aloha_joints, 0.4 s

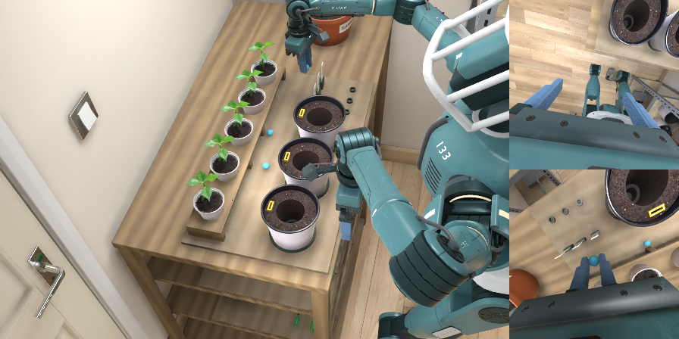R joints 91 53 -84 74 -88 101 -144, 521 -374 1011, -8 2 -100, 25 97 0, 19. L joints 163 43 -133 132 -43 75 -118, 280 178 1125, 0 0 -100, -1 -100 0, 110. Torso joints 402. Base. Camera 177 839 2111, 27 -57 -78, -95 -29 -11
[2.841, 0.757, -2.319, 2.309, -0.755, 1.309, -2.059, 1.00, 1.595, 0.927, -1.473, 1.288, -1.541, 1.757, -2.516, 0.17, 0.402, 0.000, 0.000, 0.000]

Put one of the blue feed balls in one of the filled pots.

[2.843, 0.758, -2.318, 2.308, -0.753, 1.312, -2.060, 1.00, 1.610, 0.958, -1.499, 1.695, -1.512, 1.684, -2.143, 0.15, 0.401, 0.000, 0.000, 0.000]
